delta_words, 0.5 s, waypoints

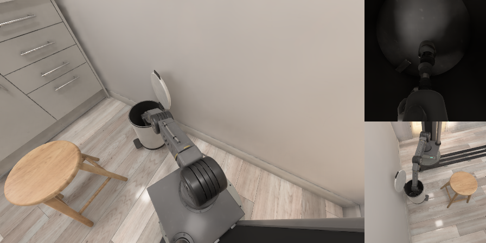R -250 959 606, 0 100 0, 100 0 2, 40. Camera 1068, 0 80 60, 100 0 0

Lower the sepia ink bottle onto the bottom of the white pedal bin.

R up 187 away 1 tipaway 0
